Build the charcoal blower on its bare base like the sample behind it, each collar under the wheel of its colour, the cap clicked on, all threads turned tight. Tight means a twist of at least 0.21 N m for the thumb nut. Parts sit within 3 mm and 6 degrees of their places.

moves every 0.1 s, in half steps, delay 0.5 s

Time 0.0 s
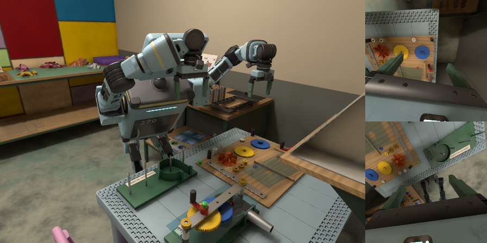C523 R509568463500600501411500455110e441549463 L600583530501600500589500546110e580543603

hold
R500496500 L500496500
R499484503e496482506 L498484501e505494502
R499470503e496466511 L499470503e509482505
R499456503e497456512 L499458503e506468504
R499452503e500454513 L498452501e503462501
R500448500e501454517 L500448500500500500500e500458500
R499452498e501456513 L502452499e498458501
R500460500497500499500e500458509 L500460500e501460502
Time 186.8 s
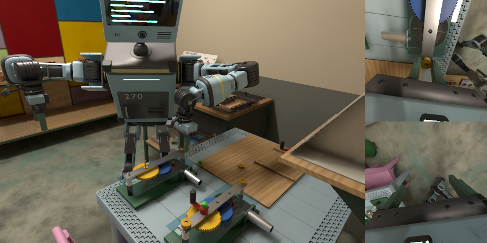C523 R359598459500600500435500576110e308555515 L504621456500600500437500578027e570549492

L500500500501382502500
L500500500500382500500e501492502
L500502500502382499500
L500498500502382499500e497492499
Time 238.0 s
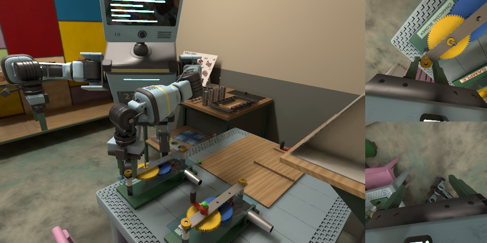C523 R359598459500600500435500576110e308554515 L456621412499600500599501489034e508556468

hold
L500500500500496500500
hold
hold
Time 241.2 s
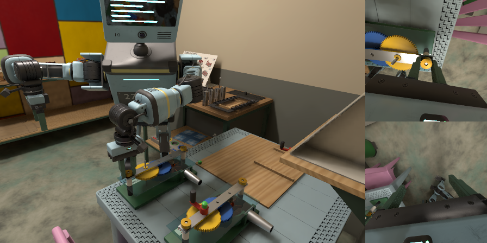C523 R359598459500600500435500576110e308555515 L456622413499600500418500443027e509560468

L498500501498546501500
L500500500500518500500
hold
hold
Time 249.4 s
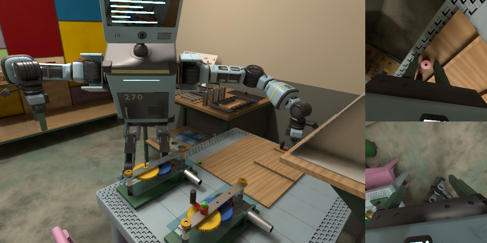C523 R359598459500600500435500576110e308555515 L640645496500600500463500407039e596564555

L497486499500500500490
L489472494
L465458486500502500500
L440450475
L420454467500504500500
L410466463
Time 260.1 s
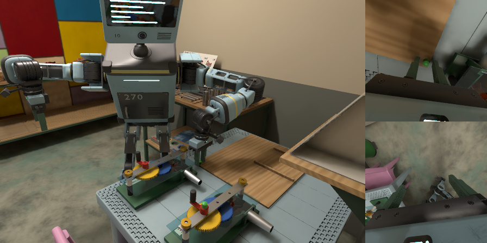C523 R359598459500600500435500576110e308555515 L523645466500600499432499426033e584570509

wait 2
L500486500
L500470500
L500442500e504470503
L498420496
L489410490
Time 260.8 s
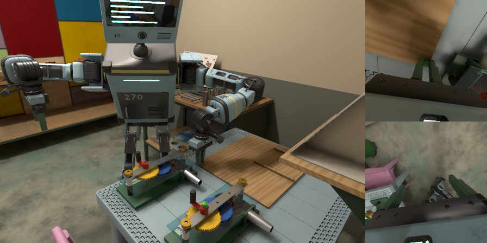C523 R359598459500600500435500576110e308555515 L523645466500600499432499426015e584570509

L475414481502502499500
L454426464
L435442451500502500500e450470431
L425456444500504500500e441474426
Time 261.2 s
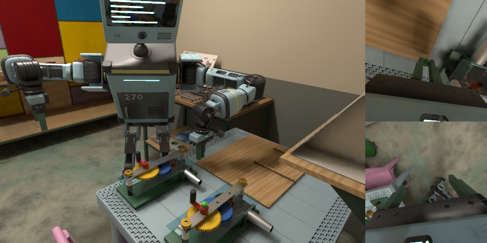C523 R359598459500600500435500576110e308555515 L523635466500600499432499426015e585567509

L424466441e436480429
L423472439500504500500e427488430
L419474436498504501500e426486437
L418478439498504501500e423486444
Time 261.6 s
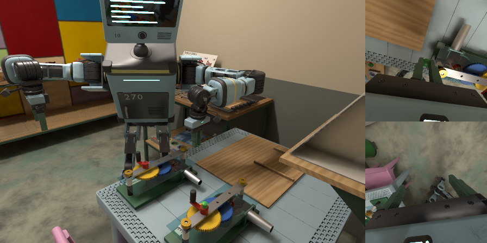C523 R359598459500600500435500576110e308555515 L515618460500600499432500427015e582560504

L418478439498504501500e418488448
L420484438498504501500e414494452
L420492438e409500457
L424504441500504500500e411502465
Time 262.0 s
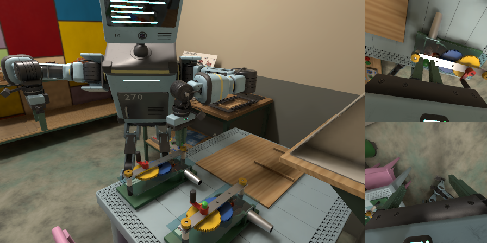C523 R359598459500600500435500576110e308555515 L499610447500600500429500429015e567555488

L433518447
L455528466498502501500
L482528484
L497518495
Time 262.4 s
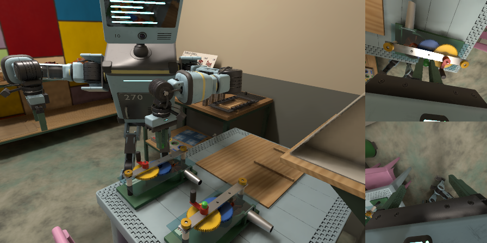C523 R359598459500600500435500576110e308555515 L481606434500600499428499431015e549553476

L500508500
hold
hold
hold
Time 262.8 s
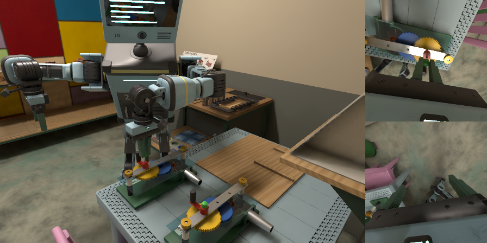C523 R359598459500600500435500576110e308555515 L468610425500600499426499433015e532555470

L502504499
L504508498
L502508499
L500508500
L500508500
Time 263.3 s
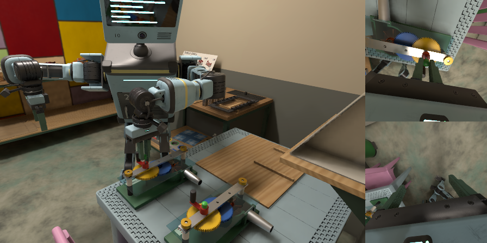C523 R359598459500600500435500576110e308555515 L468612425500600499426499433015e531556470

L500510500
L500510500
L500508500
L500506500
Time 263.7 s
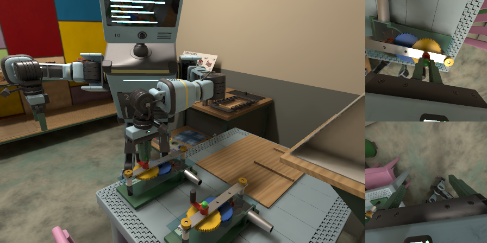C523 R359598459500600500435500576110e308555515 L469613424499600499426499432015e531557470

hold
L500500500
hold
L500500500500500500510
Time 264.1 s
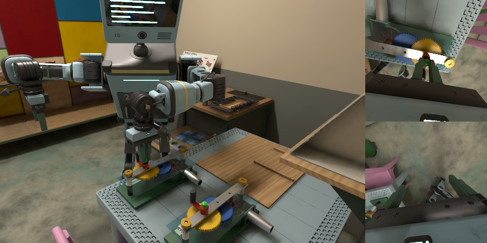C523 R359598459500600500435500576110e308555515 L469615424500600499426499432015e531558470

hold
hold
hold
L500498500
L500490500
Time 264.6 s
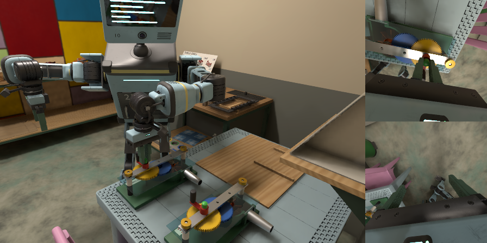C523 R359598459500600500435500576110e308555515 L469616424500600499426499432015e531558470

L500482500
L500480500
L500482500
hold
L500496500
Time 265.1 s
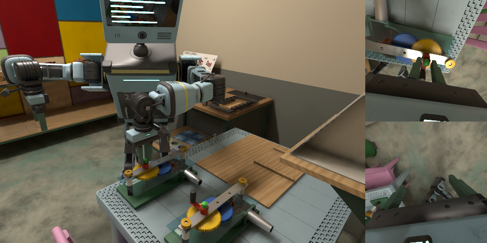C523 R359598459500600500435500576110e308555515 L469615424500600499426499432025e531558470

hold
hold
L500500500500500500475
hold
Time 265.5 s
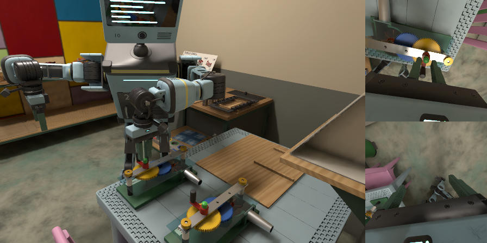C523 R359598459500600500435500576110e308555515 L469611424500600499426499432025e531556470

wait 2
L500502500
L500506500
L500510500
L500514500
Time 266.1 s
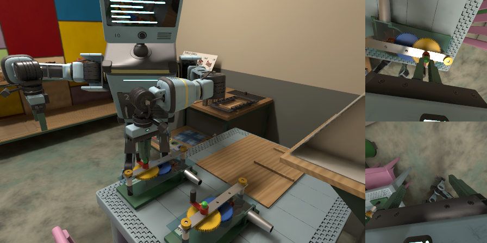C523 R359598459500600500435500576110e308555515 L469611424500600499426499432006e531556470

L500516500
L500522500
L500528500
L500532500
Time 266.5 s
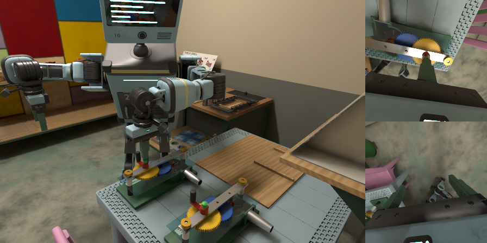C523 R359598459500600500435500576110e308555515 L469612424500600499426499432000e531556470

Le500508500
L500532500
L500526500
L500514500
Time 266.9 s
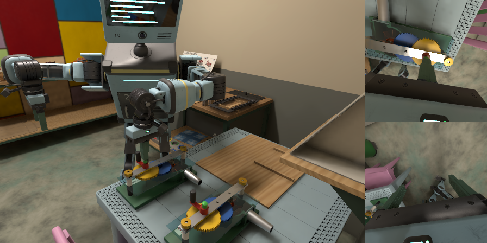C523 R359598459500600500435500576110e308555515 L469613424499600498426498432000e531557470

L500504500
L499496498
L499492498
hold
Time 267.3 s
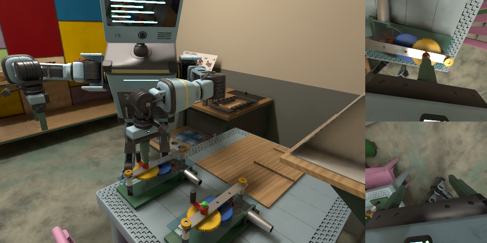C523 R359598460500600500435500576110e308555515 L469613424499600498426498432000e531557470

hold
hold
L500500500500500500525
hold
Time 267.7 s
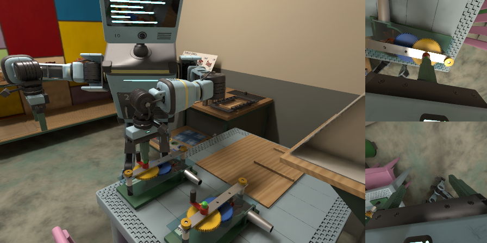C523 R359598459500600500435500576110e308555515 L469613424500600499426499432000e531557470

hold
hold
hold
hold
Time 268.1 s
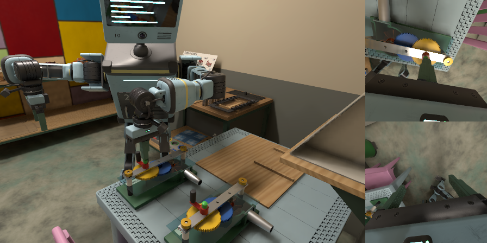C523 R359598459500600500435500576110e308555515 L469612424500600499426499432000e531556470

L500502500
L500510500
L500518500
L500520500
L500518500
hold
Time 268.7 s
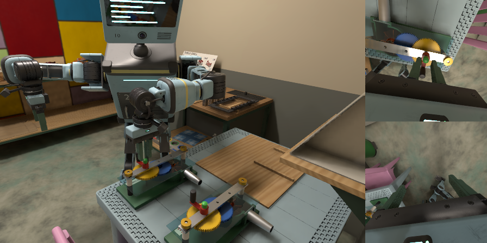C523 R359598459500600500435500576110e308555515 L469612424500600499426499432025e531556470

hold
L500500500
hold
L500500500500500500484
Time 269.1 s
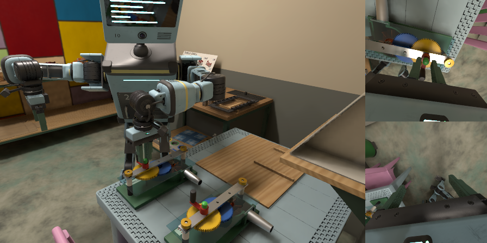C523 R359598459500600500435500576110e308555515 L469615424500600499426499432025e531558470

hold
hold
hold
hold
hold
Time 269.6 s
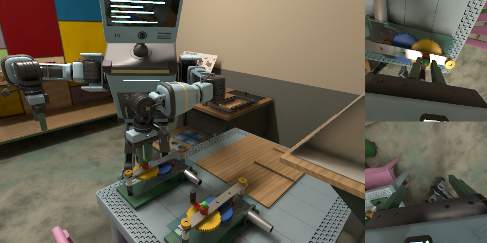C523 R359598459500600500435500576110e308555515 L469616424500600499426499432025e531558470

hold
L500498500
hold
L500496500
hold
hold
L500496500500500500535
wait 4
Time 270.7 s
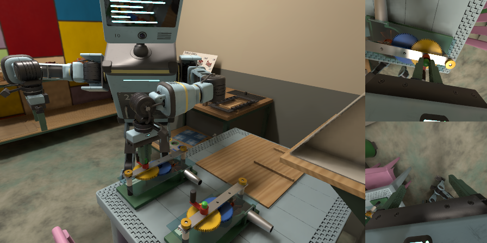C523 R359598459500600500435500576110e308555515 L469616424500600499426499432015e531558470

hold
hold
hold
hold
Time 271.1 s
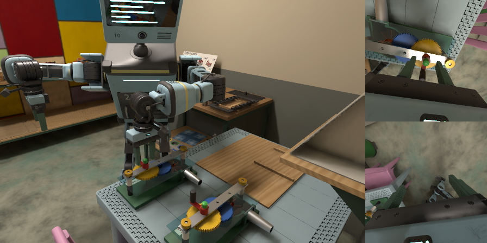C523 R359598459500600500435500576110e308555515 L469615424500600499426499432050e531558470

hold
L500492500
L500476500
L500450504
L503422512e507452506
L508406523
L513402532
L513426532502500499500
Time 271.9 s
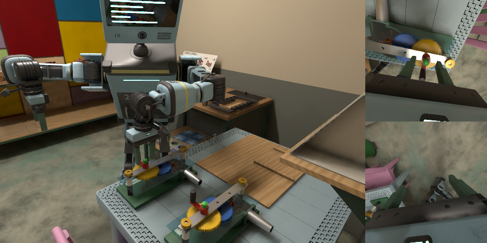C523 R359598459500600500435500576110e308555515 L469614424500600499426499433050e531558470

L510460522
L504490514
hold
hold
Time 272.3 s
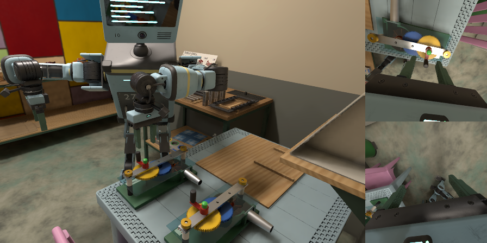C523 R359598459500600500435500576110e308555515 L470597428500600499426499433050e533549471

hold
L500500500
hold
hold
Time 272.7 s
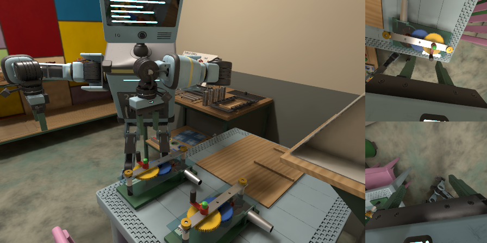C523 R359598459500600500435500576110e308555515 L472589432500600499426499432050e536545473

hold
hold
hold
hold
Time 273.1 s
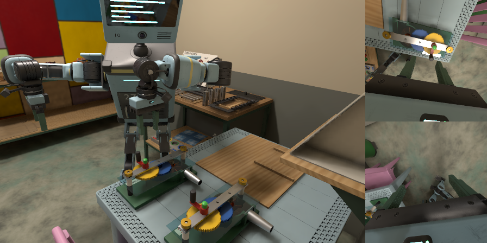C523 R359598459500600500435500576110e308555515 L472589432500600499426500432050e536545473

hold
hold
hold
hold
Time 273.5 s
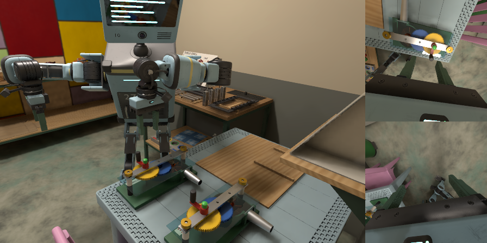C523 R359598459500600500435500576110e308555515 L472589432500600499426500432050e536545473

done
